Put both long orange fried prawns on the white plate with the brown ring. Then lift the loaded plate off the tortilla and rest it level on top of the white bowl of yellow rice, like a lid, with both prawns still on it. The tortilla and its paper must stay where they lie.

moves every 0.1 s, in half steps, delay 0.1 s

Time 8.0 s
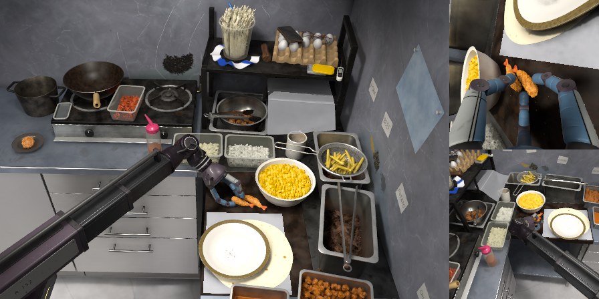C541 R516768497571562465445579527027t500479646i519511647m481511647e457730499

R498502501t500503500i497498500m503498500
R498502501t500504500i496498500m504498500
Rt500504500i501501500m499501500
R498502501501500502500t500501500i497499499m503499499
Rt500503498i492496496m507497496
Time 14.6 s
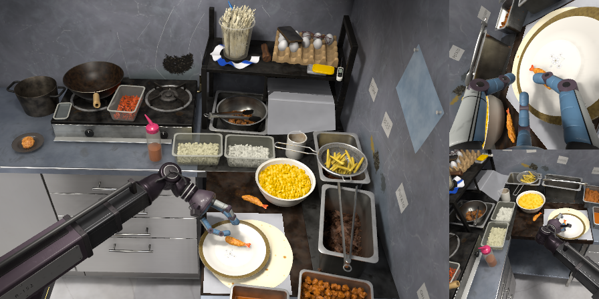C541 R511757463580544459461590520035t500474647i522513647m478513646e445730470

R512500636500506500500
R515506644501508502500
R513512646502508506500
R514518634504506507500
R511522620505506509500
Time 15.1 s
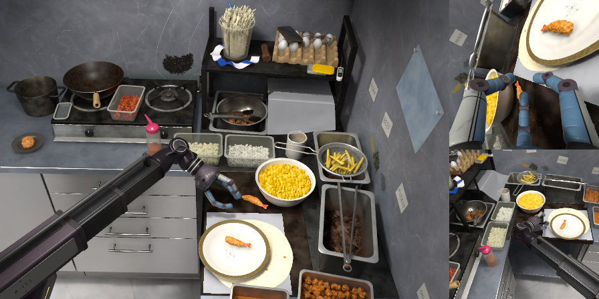C541 R514758492577546455460589523035t500474647i522513647m478513646e451730499

R510522593507504510500
R506518569
R504512541504502507500
hold
hold
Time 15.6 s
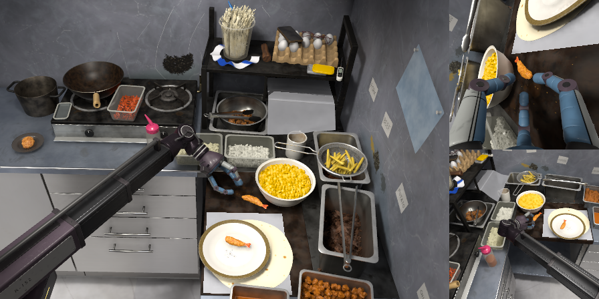C541 R515762506573551455457586527035t500474647i522513647m478513646e455731513

hold
hold
R507502496502498501500
R515504489503496503500
R526510484504496505500
R535512477504496507500
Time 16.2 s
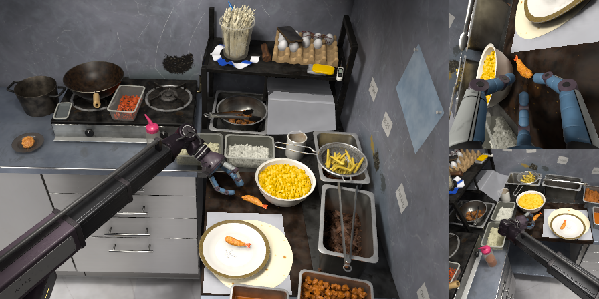C541 R517763505573553457455585527035t500474647i522513647m478513646e457730511

R539516478504496507500
R539518478505496509500
R533516479505498509500
R530516482505500509500
R521514487504500507500
